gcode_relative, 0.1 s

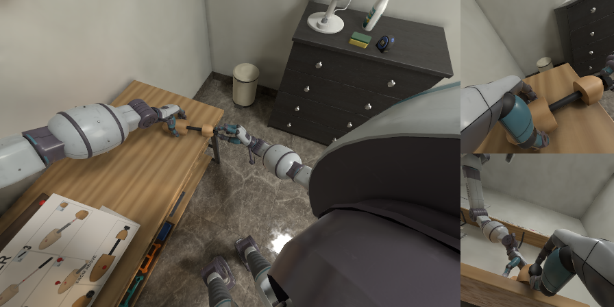R 579 -234 24, 64 77 0, 7 -6 100, 15, tips 21 33 152, 23 83 154, 9 55 80. L 709 -84 25, -9 -9 -99, -75 66 1, 75, tips 21 -11 153, 30 -105 155, 6 -107 155. Base. Camera 128 -32 750, 39 -23 -89, -51 -86 0

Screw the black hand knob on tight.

T1 G91 G1 X0.7 Y0.0 Z-0.6 A8.3 B10.1 C1.0 S0.0
T1 M100 (thumb) 0.9 0.2 0.1
T2 G91 G1 X0.0 Y0.0 Z0.0 A0.0 B0.0 C0.0 S60.3
